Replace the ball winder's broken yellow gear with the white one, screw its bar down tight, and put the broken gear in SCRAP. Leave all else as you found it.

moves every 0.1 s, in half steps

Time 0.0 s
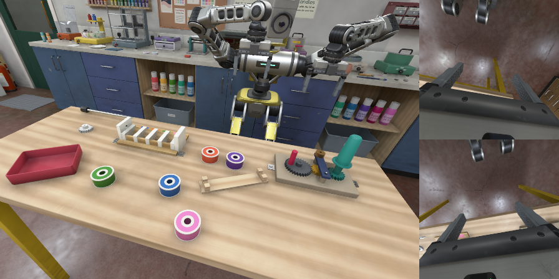C534 R543553444500600500597500478110e489509490 L617566441500600500598500478110e680506476

hold
B504500495
B514500482
B528499466
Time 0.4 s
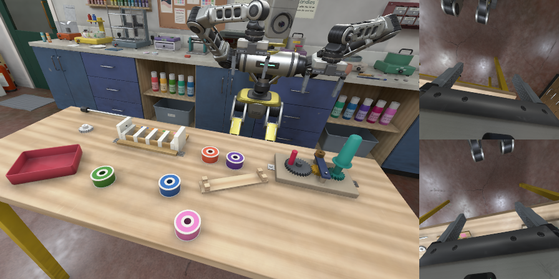C534 R539553442500600500597500474110e487509490 L613566436500600500597500474110e678506472

R496502498 L496502496 B540498451
B549497440
B554497433
B554497433
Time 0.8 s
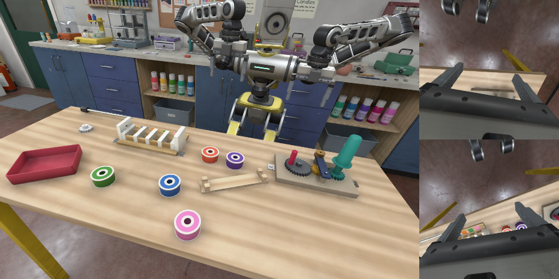C534 R515553431500600500590500457110e474509489 L587566411500600500590500457110e659506437

B550497438
B542498447
B531499460
B518499477
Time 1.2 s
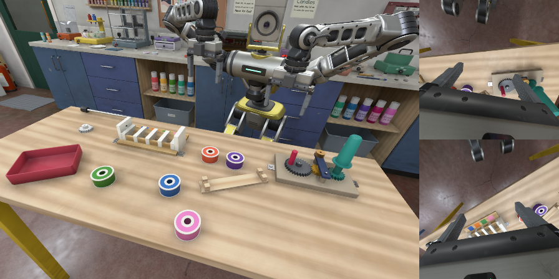C534 R496553426501600500583500444110e463509489 L564567396500600500583500444110e637505408

R502498501 B507499495
L505498503 B505500512
R504500499 B511501527
B520501541
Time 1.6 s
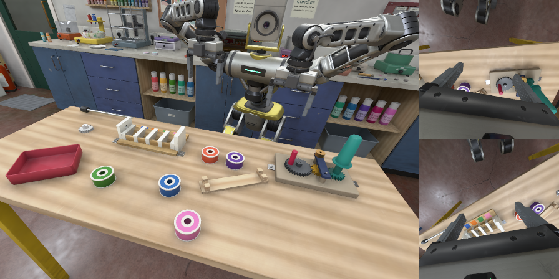C534 R498553420500600500586500448110e461509483 L567566393500600500586500449110e637506407

B528501553
R500500498 B533502563
R502500498 L502502498 B536502569
B536502571
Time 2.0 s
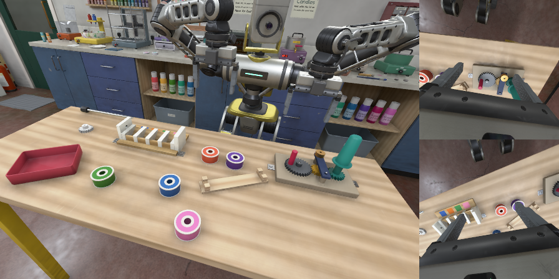C534 R507553394500600500594500466110e459509452 L581567382500600500594500466110e646506409

B535502569
B532502564
B528502556
B522501545
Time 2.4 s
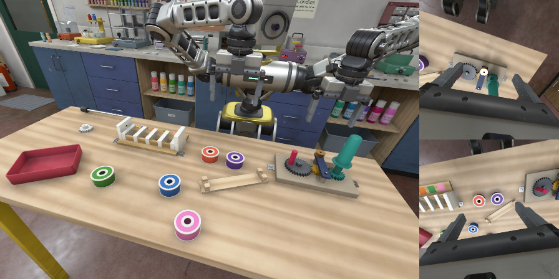C534 R521553373500600500599500484110e463509419 L595567375500600500599500484110e655506414

B516501531
R498500502 L498498502 B508500516
R498500502
L498498502
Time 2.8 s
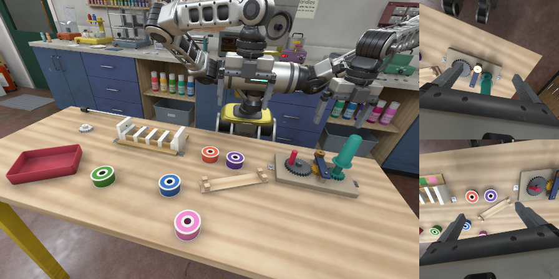C534 R524553369500600500599500488110e465509409 L598566374500600500599500488110e657506415

hold
hold
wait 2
E499510
E496535
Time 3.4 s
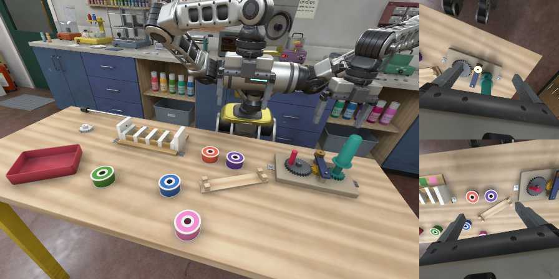C534 R524553369500600500599500488110e465509410 L598566374500600500599500488110e657506415

E493568
E490594
E489602
E490590
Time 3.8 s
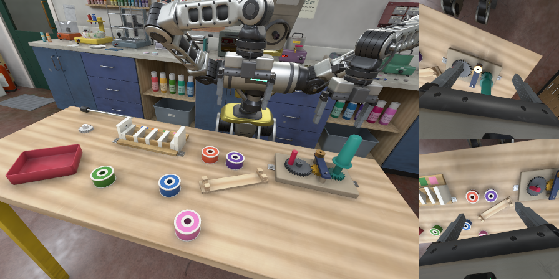C534 R524553369500600500599500488110e465509409 L598566374500600500599500488110e657506415

E494559
hold
hold
hold
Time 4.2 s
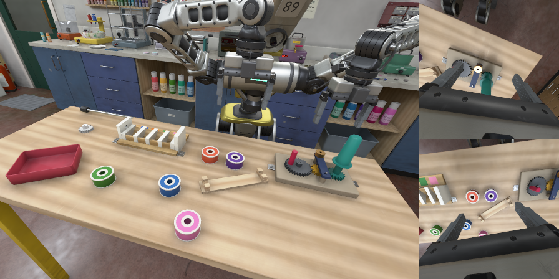C534 R524553369500600500599500488110e465509409 L598566374500600500599500488110e657506415

hold
hold
hold
R502504500504514501460 L498502498500522500460
R502510500508528499460 L496506498500548500460
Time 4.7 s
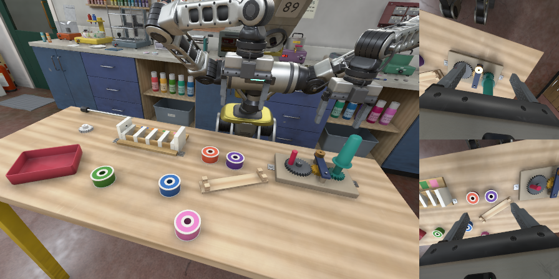C534 R524553369500600502598500481077e465509409 L598567373500600500597500477083e657506415

R504516499510540497460 L495508495500566500460
R504518499513550496466 L493510495500574500468
R506518499513554494500 L493510493500578500500
R506520499513556492500e496502501 L493510493500580500500
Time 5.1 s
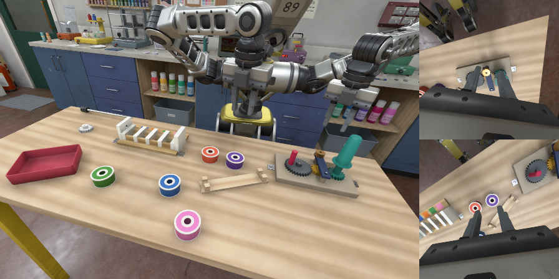C534 R525557369506599510584500447036e466511408 L597569372500600500570500429038e658509411

R506518497511554491500e491500505 L493510495500580500500
R506516497509554489500e487504504 L493508495500578500500
R508518497509554489500e483508506 L493508495500578500500
R509520495510554487500e481508508 L495510493500580500500
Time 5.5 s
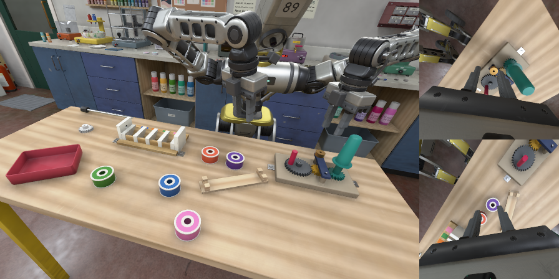C534 R527561368519597513556500417036e463511409 L595571371500600500518500402038e658513407

R509518495508554487500 L495510493500580500500
R507516493506554487500 L493510495500580500500
R507516493504554486500 L493510495500580500500
R507518493504554486500 L493510495500578500500e500518484
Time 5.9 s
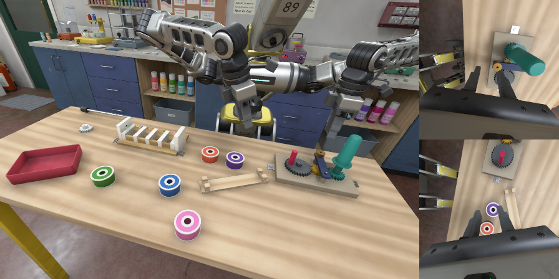C534 R529565366533594506518500402036e458513412 L594573370500600500459500409038e657516404

R507518491502554486500 L493508495500578500500e500518484
R507516491500554486500 L493510495500580500500e500516486
R505514493498546488500 L493510495500580500500e498514486
R503510494499534490500 L493510493500580500500e498514486
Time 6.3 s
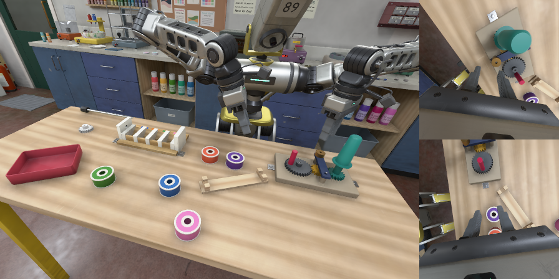C534 R530569365542590492481500402036e453512416 L592575369500600500414500448038e657519400

R502506496499518494500 L493510493500580500500e498514488
L495510495500578500500e497512490
R500500500500502500500 L495508495500574500500e497502494
L495508495500568500500e494494497
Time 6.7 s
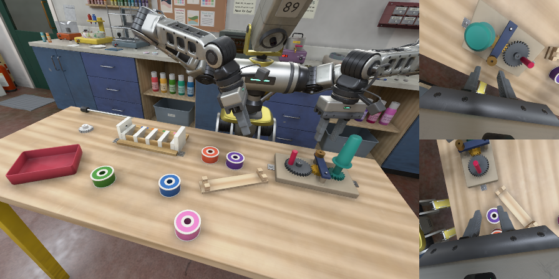C534 R530569364543590489475500403036e453512418 L591577367501600500400501503038e656521398

L495506495500552502500
L496504498500534502500
L498502500500518500500
hold
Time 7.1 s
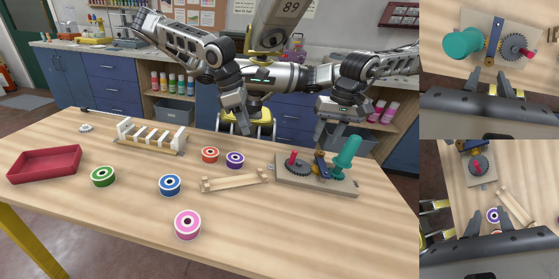C534 R530569364543590489475500403036e453512418 L590578367500600500403500525038e655521397

hold
hold
hold
L501512496
L499524492500502500500
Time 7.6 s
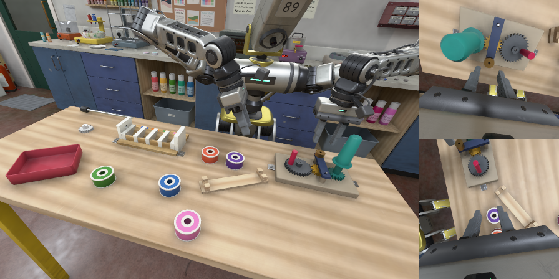C534 R530569364543590489475500403036e453512418 L590580366500600500403500525038e655522397

L499532490
L499532492
L499530496e496496498
L500526498e496490501
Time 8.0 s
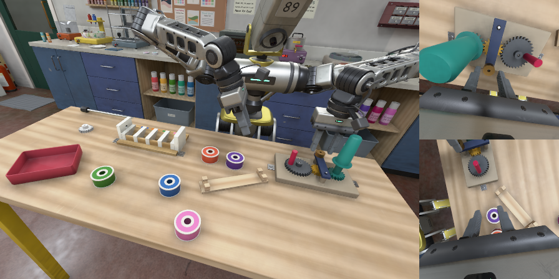C534 R530569364543590489475500403036e453512418 L590586365500600500403500526038e655523396

L500518500
L500514500
L500508500
hold
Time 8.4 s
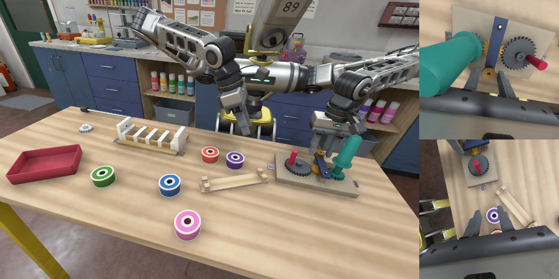C534 R530569364543590489475500403036e453512418 L590589365500600500403500526038e654522395

hold
L500500500500502500462
hold
hold
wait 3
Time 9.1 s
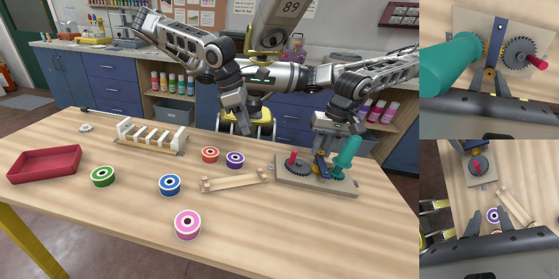C534 R530569364543590489475500403036e453512418 L590589365500600500404500527026e654522395

L498500500500452500500
L496500499500406500500
L496500499498390500500
L498500500498390500500e493484505
